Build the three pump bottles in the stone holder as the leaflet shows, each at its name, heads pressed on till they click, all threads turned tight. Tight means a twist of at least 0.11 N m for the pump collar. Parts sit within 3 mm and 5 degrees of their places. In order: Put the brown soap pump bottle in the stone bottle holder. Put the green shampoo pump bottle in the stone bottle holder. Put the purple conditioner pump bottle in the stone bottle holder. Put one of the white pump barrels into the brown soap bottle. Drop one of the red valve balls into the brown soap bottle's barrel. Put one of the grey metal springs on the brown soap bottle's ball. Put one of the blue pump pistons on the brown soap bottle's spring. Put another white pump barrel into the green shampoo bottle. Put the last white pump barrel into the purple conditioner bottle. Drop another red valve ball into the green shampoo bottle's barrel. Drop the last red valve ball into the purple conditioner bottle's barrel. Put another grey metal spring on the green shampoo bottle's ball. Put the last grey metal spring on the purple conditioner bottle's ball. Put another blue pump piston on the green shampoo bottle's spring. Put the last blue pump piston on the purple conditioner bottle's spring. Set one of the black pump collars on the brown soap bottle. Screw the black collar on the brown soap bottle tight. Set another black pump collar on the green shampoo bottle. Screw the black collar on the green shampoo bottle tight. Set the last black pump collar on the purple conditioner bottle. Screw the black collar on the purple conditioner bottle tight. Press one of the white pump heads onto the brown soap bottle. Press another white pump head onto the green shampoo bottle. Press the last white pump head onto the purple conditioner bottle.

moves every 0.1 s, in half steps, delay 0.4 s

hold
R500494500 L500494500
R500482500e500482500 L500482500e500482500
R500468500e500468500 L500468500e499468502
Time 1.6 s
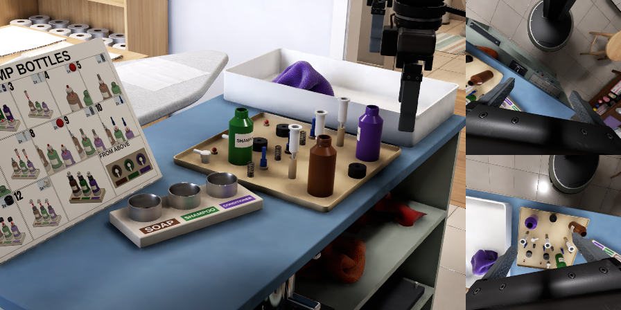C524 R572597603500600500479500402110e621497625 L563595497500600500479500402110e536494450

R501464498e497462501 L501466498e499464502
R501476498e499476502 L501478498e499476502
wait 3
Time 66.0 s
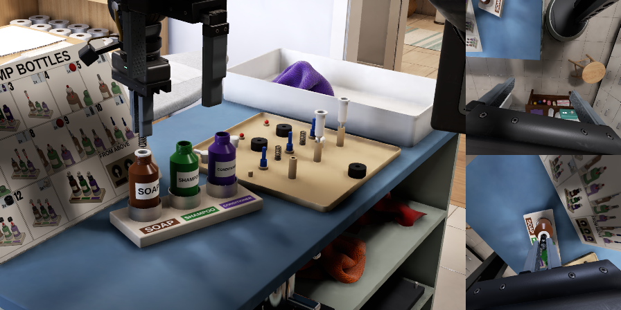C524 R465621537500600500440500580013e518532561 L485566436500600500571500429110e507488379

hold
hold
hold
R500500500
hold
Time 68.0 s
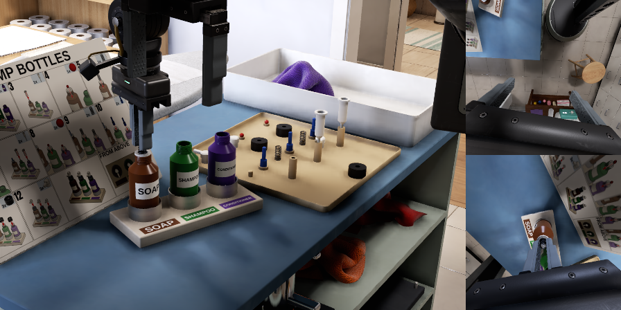C524 R464627537500600500440500580013e518536560 L485566436500600500571500429110e507488379

hold
R500500500500500500513
hold
hold
hold
R504492505
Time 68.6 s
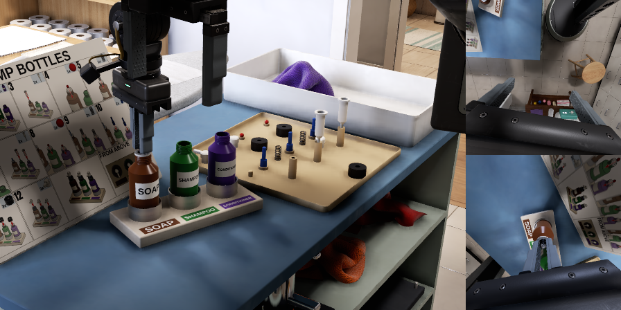C524 R464628537500600500440500580013e518537560 L485566436500600500571500429110e507488379

R511478513
R528470533
R552474561
R572482582500502500500
R582492594
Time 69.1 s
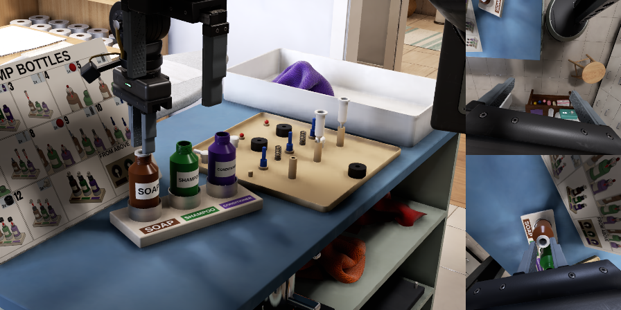C524 R465627537500600500440500580026e518536561 L485566436500600500571500429110e507488379

R586502599499504497500
R587510597
R585516593e559494609
R586520596500502500500
R584526595
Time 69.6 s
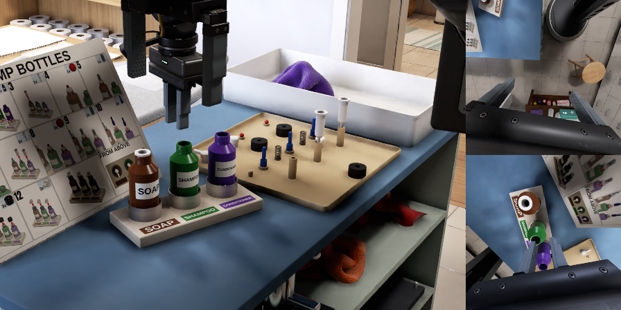C524 R480622555499600500440499580026e524529586 L485566436500600500571500429110e507488379

R584530595500504500500
R581540591
R577550587
R564558571501502498500
R550560555
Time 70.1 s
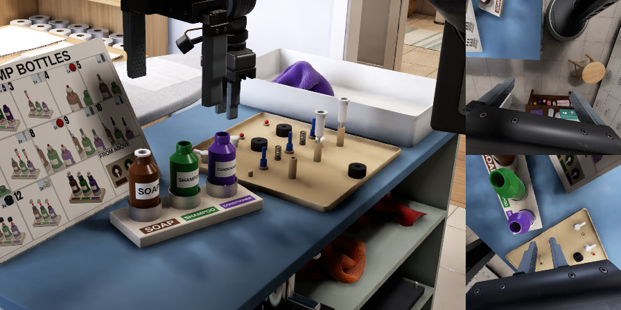C524 R502627578499600500442500582026e539529614 L485566436500600500571500429110e507488379

R532556534
R516548517
R503534506
R500520500
R500508500
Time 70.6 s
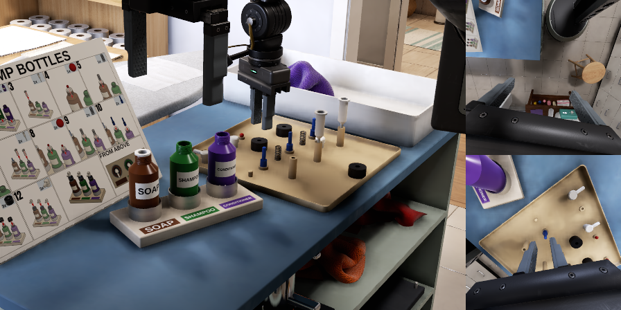C524 R518640597500600500444500583026e556537630 L485566436500600500571500429110e507488379

hold
hold
hold
R500522500
R502540501
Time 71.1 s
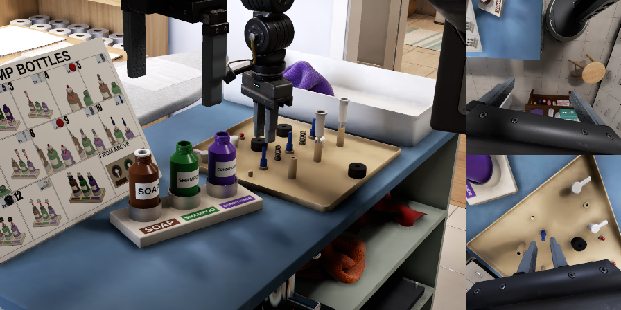C524 R519647598500600500444500583026e557543631 L485566436500600500571500429110e507488379

R502542501e491524491
R500526500
R500512500
hold
hold
hold
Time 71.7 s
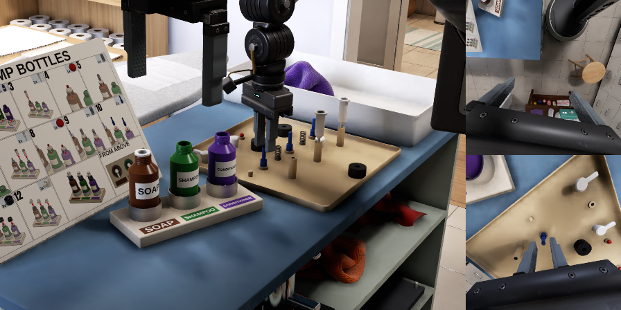C524 R520653598500600500444500583026e556546630 L485566436500600500571500429110e507488379

hold
R500500500500500500496
hold
hold
R500500500500500500496
hold
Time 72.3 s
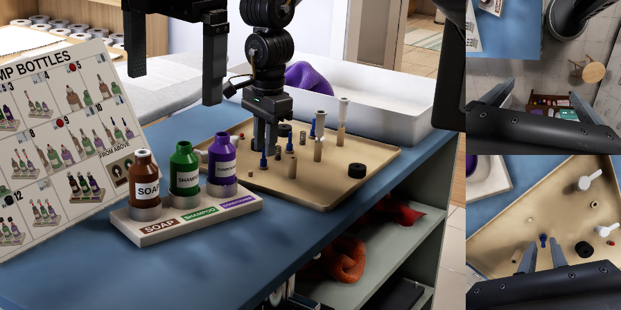C524 R520654598500600500444500583026e556547630 L485566436500600500571500429110e507488379

R500500500500500500496
hold
R500500500500500500496
hold
R500500500500500500497
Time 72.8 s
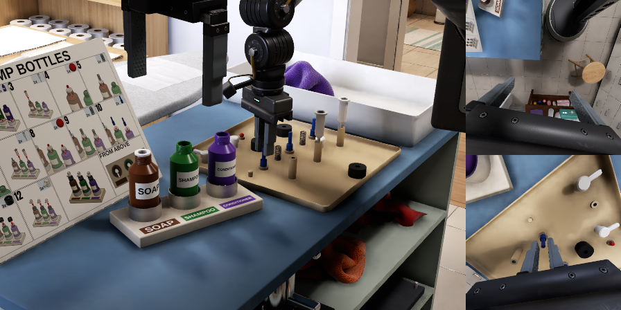C524 R520654598500600500444500583014e556547630 L485566436500600500571500429110e507488379

hold
hold
R500486500
R501466498500500500497
R490438488
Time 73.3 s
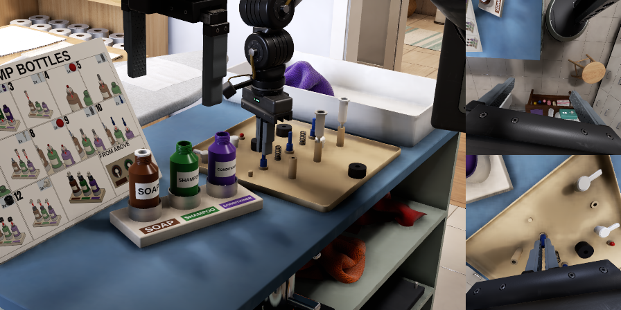C524 R520654598500600500444500583007e556547630 L485566436500600500571500429110e507488379

R476410472
R458396451
R442400434
R429410420e435438435
R422422412
R418432406
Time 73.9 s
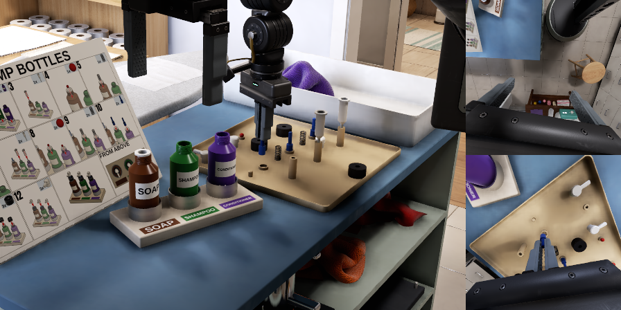C524 R518643596500600500444500583007e555540630 L485566437500600500571500429110e507488379

R415442402
R414450401
R412458400
R409466397
R409476397
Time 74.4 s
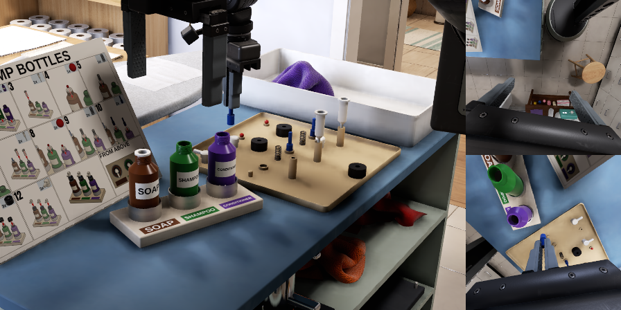C524 R500621576500600500444500583007e540526614 L485566436500600500571500429110e507488379

R413488403
R424504416
R443522437
R467536463
R484536487
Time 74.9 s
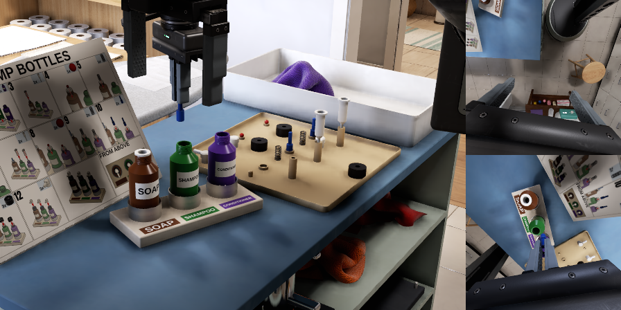C524 R477611551501600500444500583007e524522584 L485566436500600500571500429110e507488379

R496526500
R498514504
hold
hold
hold
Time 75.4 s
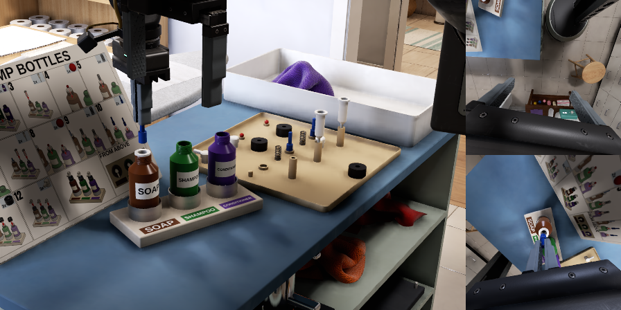C524 R465616536501600500444500583007e518529560 L485566436500600500571500429110e507488379

hold
hold
hold
R502500501
hold
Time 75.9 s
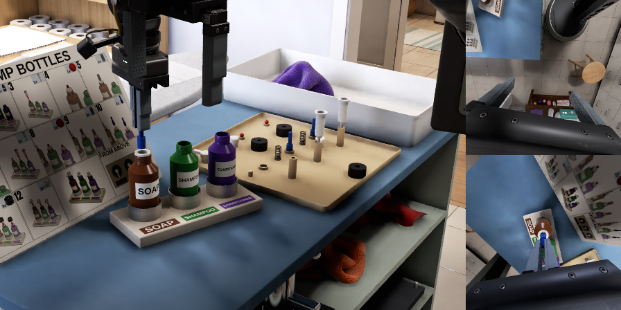C524 R464618536500600500444500583007e518530560 L485566436500600500571500429110e507488379

R502502501
R502506501
R502510501
R502510501
R502510501
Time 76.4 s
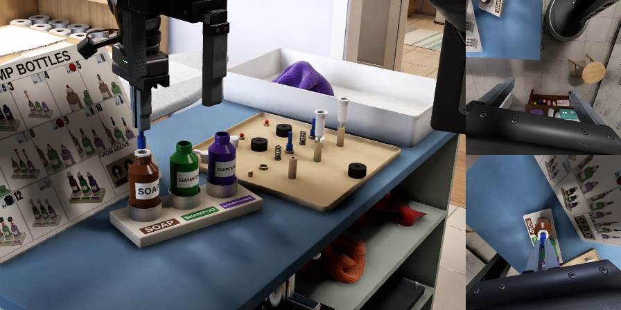C524 R464618537500600500444500583007e518530561 L485566436500600500571500429110e507488379

R500510500
R500512500
R500512500
R500512500
R500510500
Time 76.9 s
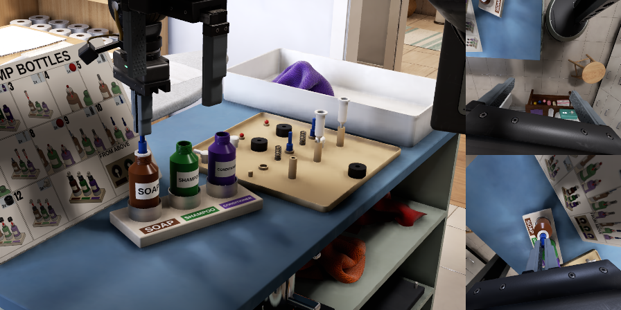C524 R465620537500600500444500583007e518532561 L485566436500600500571500429110e507488379

R500510500
R502510501
R502512501
R499510502
R499506502
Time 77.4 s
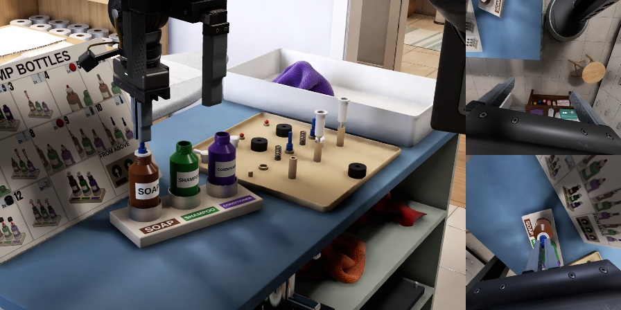C524 R465623537500600500444500583007e518534560 L485566436500600500571500429110e507488379

R500500500
hold
hold
hold
hold
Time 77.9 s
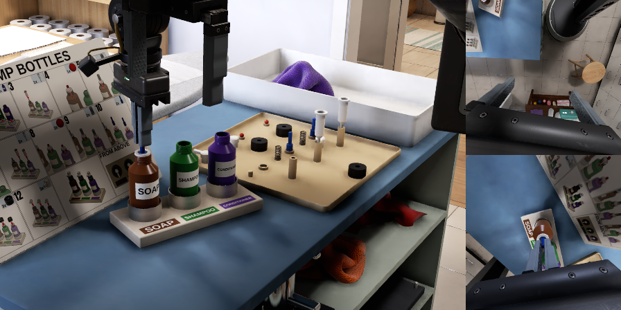C524 R465625537500600500444500583007e518535560 L485566436500600500571500429110e507488379

hold
R500500500500500500537
hold
hold
hold
hold
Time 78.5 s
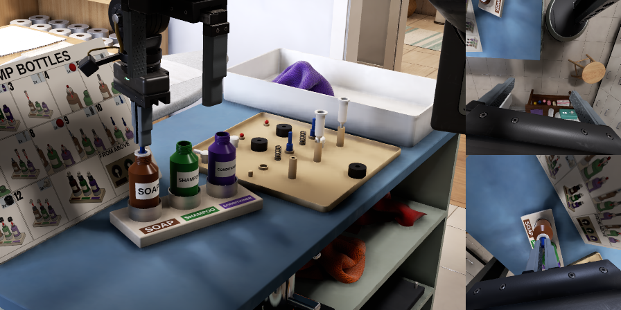C524 R465625537500600500444500583007e518535560 L485566436500600500571500429110e507488379

hold
R502496501
R502480501
R506462505
R526458524
R551464544
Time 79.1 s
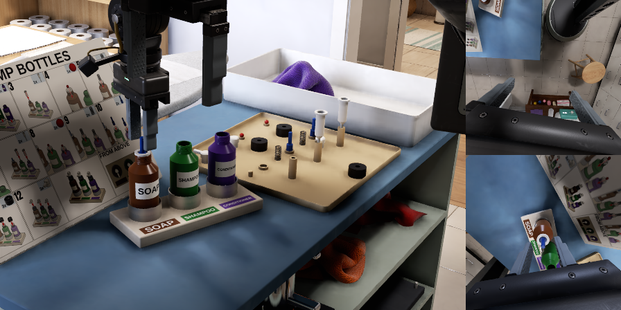C524 R464625537500600500444500583044e518535560 L485566436500600500571500429110e507488379

R573474567
R590482583e540458631
R600490590e550460629
R605494588
R604498587
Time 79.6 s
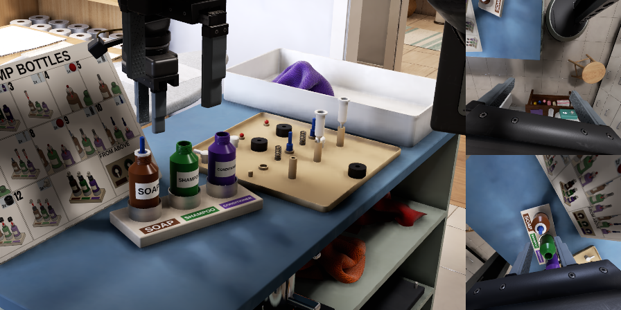C524 R470618541500600501444499583044e520529571 L484566436500600500571500429110e507488379

R600500585
R601506588
R602508591499502497500
R602510591
R599512587e590500583
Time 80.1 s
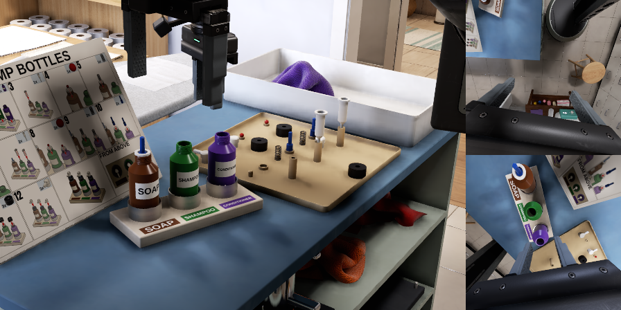C524 R494615562499600501444499583044e533521602 L485566436500600500571500429110e507488379

R600516585
R600520585
R596524584
R593530582
R580536568
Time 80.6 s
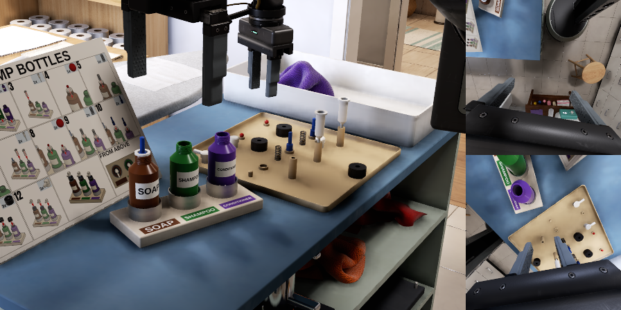C524 R522617586500600500445500583044e559522631 L485566437500600500571500429110e507488379

R565538554
R542540535
R519536519
R506526505
R502514501
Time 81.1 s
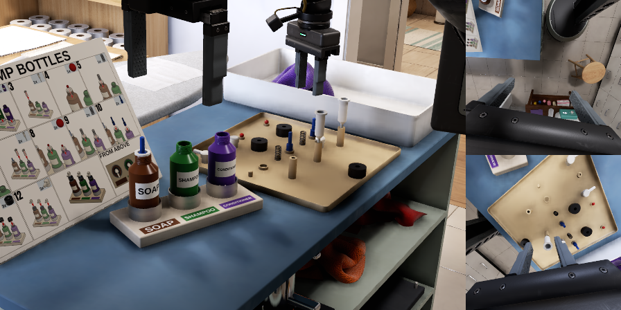C524 R543623604500600500445500583044e581528643 L485566437500600500571500429110e507488379

R500506500
hold
hold
hold
hold
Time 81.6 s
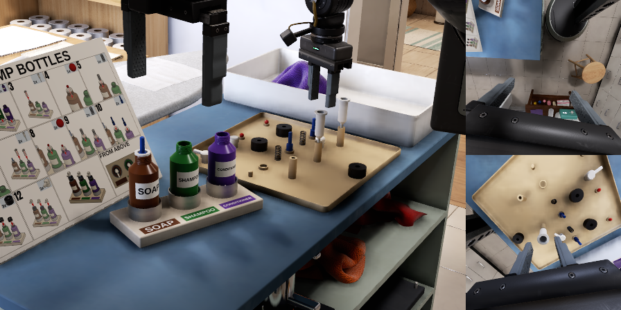C524 R548631609500600500445500583044e587533646 L485566436500600500571500429110e507488379

R500516500
R501530498
R503530499
R500520500499500502500
R500510500
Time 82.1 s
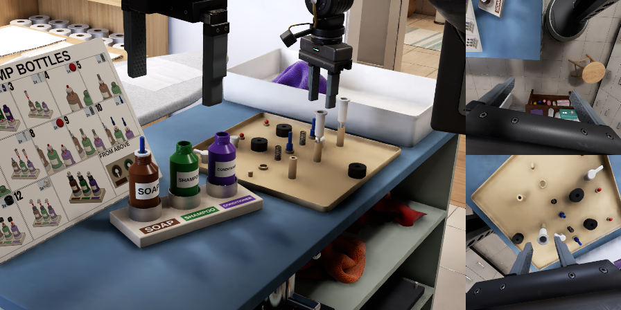C524 R548631609500600500445500583044e587533646 L485566436500600500571500429110e507488379

hold
hold
R500500500500500500460
R500500500500500500460
R500500500500500500460
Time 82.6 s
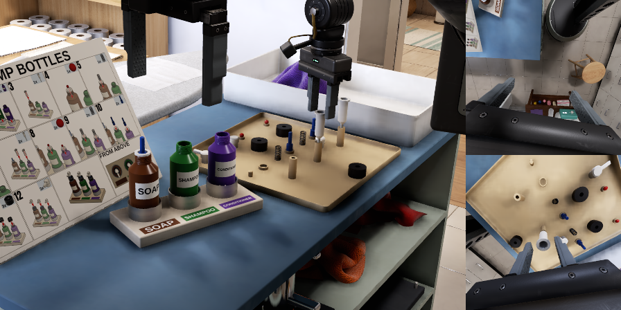C524 R549637609500600500445500583044e587537646 L485566436500600500571500429110e507488379

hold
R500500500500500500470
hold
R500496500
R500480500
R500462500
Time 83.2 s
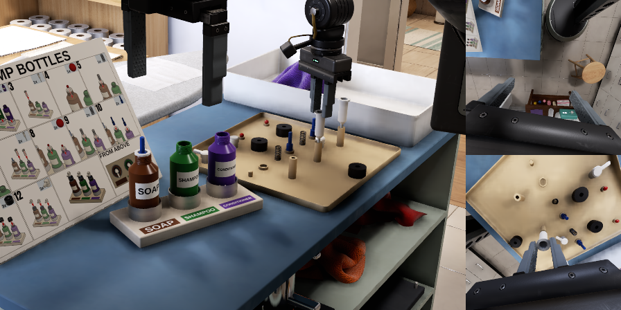C524 R549637609500600500445500583026e587537646 L485566436500600500571500429110e507488379

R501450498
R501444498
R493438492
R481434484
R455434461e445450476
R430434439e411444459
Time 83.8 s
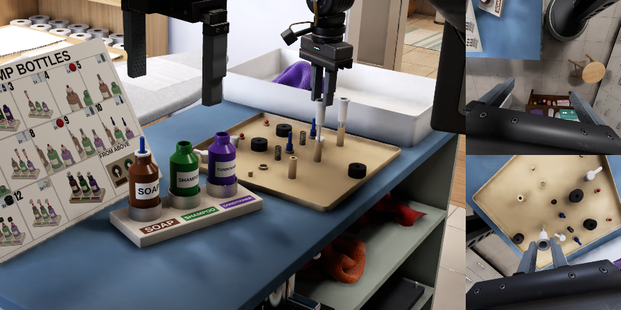C524 R549629609500600500445500583027e588534646 L485566436500600500571500429110e507488379

R414440422e392446444
R409448415e393444433
R407454414e397440424
R407458414e403448418
R407464414
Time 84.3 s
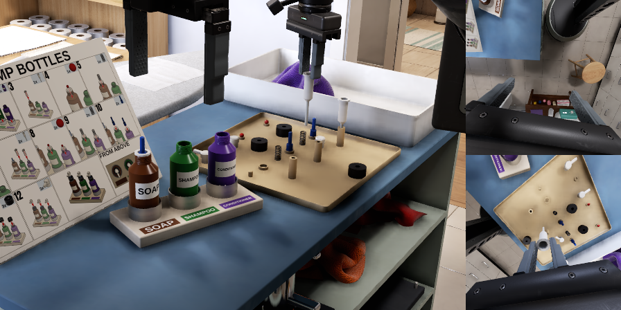C524 R536611598500600500445500583026e574520639 L485566437500600500571500429110e507488379

R405468413
R403472414
R404476412
R404480412
R407486414
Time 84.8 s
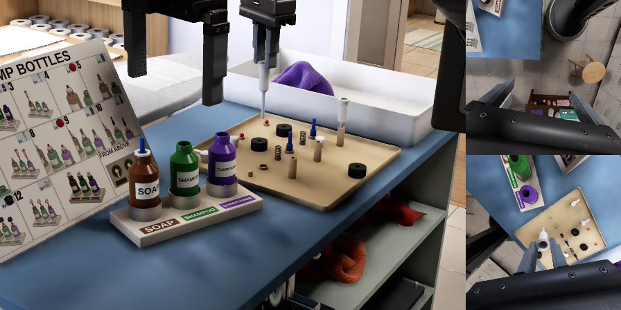C524 R514602578500600500445500583026e554510623 L485566436500600500571500429110e507488379

R418494424
R433502438e459502414
R451512459e471508438
R470520475
R488520492
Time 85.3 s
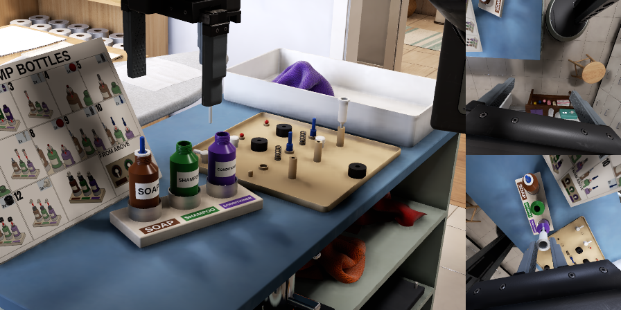C524 R490597557501600500445501583026e535508599 L485566436500600500571500429110e507488379

R498514499
R501506503
hold
hold
hold
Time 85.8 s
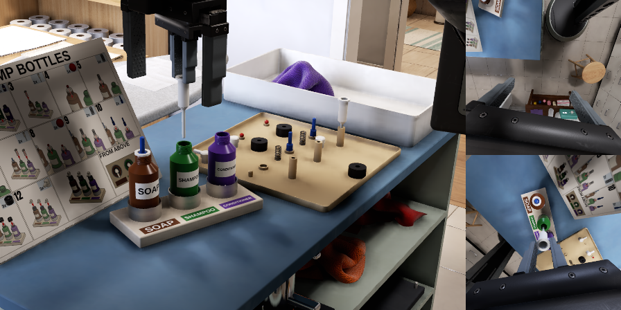C524 R481600548500600500445500583026e527511585 L485566436500600500571500429110e507488379

R500524500
R500548500
R500570500
R499570502
R502564501
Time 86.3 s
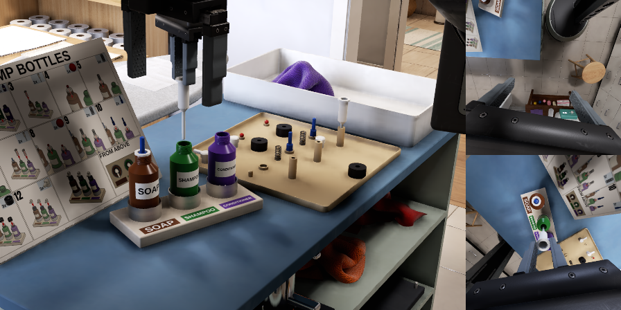C524 R481601548500600500445500583026e527511585 L485566436500600500571500429110e507488379

R500550500
R500548500
R502554501
R502552501
R500540500
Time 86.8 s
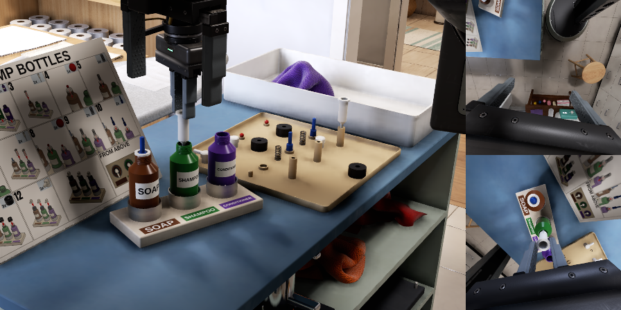C524 R481618549500600500445500583026e524523585 L484566436500600500571500429110e507488379

R499522502
hold
hold
hold
hold
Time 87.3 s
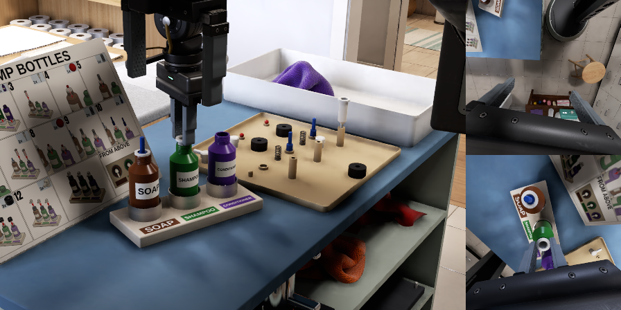C524 R481629549500600500445500583026e523530584 L485566436500600500571500429110e507488379

R500500500500500500518
hold
hold
hold
hold
hold
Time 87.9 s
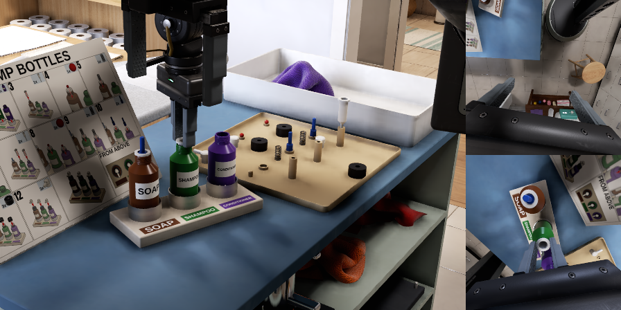C524 R481629549500600500445500583026e523531584 L485566436500600500571500429110e507488379

R504488502
R508470506
R523456525
R549452550
R574458574
R588468591e561462604
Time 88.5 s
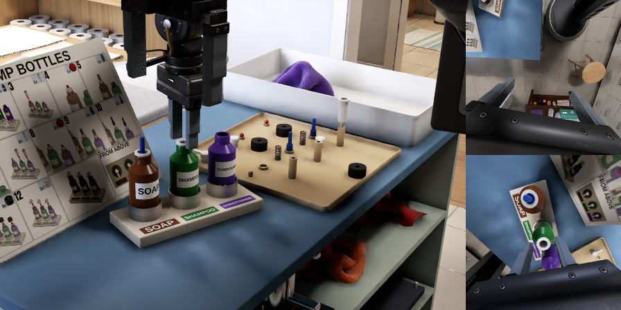C524 R481629549500600500445500583044e523530584 L485566436500600500571500429110e507488379

R593480595
R593486595
R594492596501498498500
R595496594
R595498594e596494585
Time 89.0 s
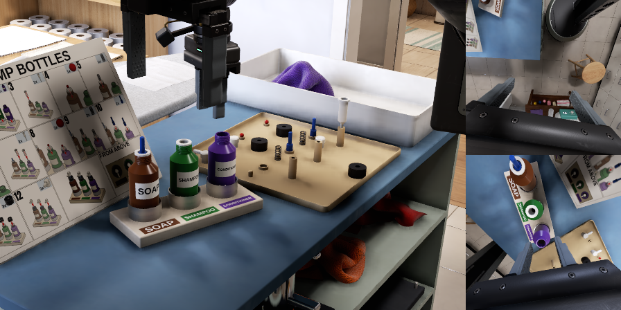C524 R495618562499600500445500583044e533521602 L485566436500600500571500429110e507488379

R596500597e603496580
R594504596e608504574
R595508594e615512569
R595512594e626518565
R594514596e633524557
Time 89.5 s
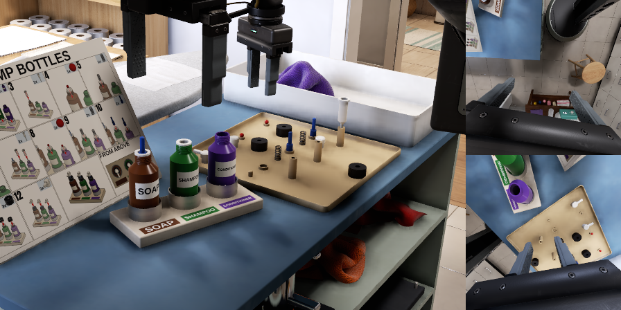C524 R518616586499600500444500583044e555518626 L485566436500600500571500429110e507488379

R594518593500498500500e631530543
R590524591e631538534
R582530581e617548522
R568536569e595548513
R550538551e567540505
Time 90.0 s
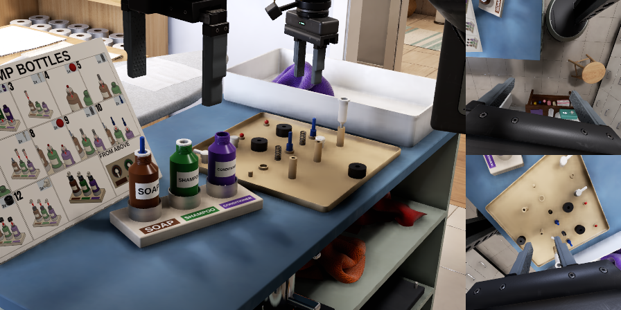C524 R543618610500600500444500583044e586521644 L485566436500600500571500429110e507488379

R529538531e533526501
R513532514e515524501
R503518504e500514500
R502510501e498510499
Re498504499
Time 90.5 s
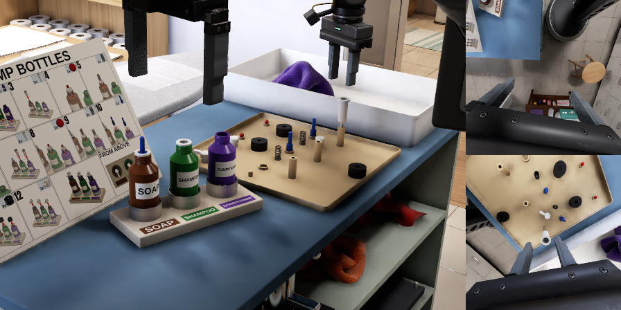C524 R562626629499600499443500582044e613532649 L485566437500600500571500429110e507488379

hold
hold
hold
R500518500
R501532498
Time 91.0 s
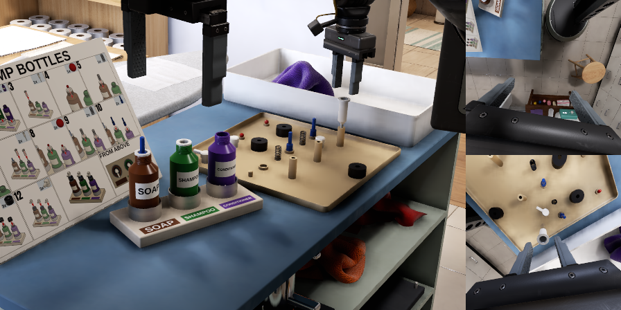C524 R564631631500600500443500582044e615536649 L485566436500600500571500429110e507488379

R501532498e488520501
R500520500e496516500
R500510500500500500500e498510499
hold
hold
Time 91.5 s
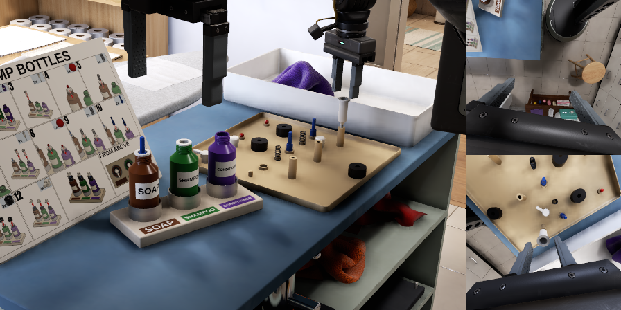C524 R564634631500600500443500582044e614537649 L485566436500600500571500429110e507488379

hold
hold
R500500500500500500460
R500500500500500500460
R500500500500500500460
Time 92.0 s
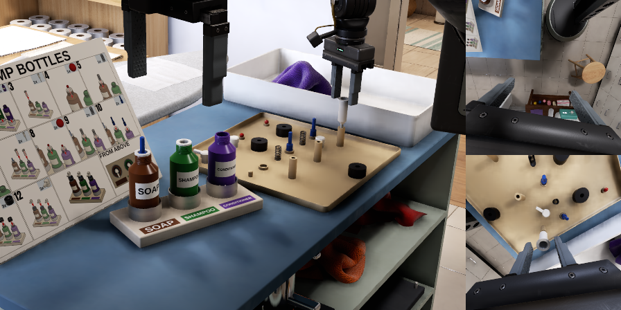C524 R564637631500600500443500582044e614539649 L485566436500600500571500429110e507488379

R500500500500500500469
hold
hold
R500490500
R500470500
R500454500
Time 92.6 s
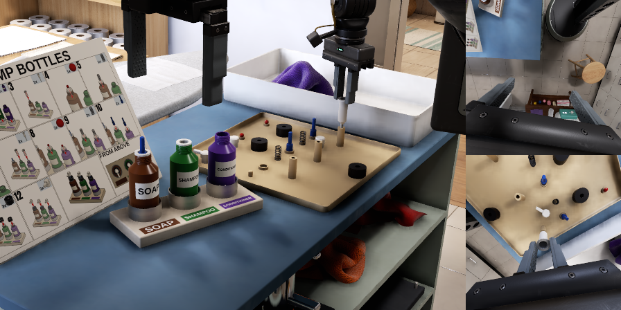C524 R564637631500600500443500582026e614539649 L485566436500600500571500429110e507488379

R501444498
R495440493
R486434484
R466432465e461466498
R442432438e421444495
R423438418e385424483
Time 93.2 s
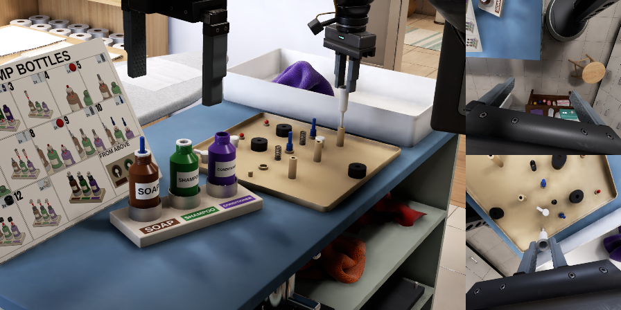C524 R564629631500600500443500582025e616537649 L485566436500600500571500429110e507488379

R414444406e372418470
R412454405e373432459
R411458402
R413464403
R411468402
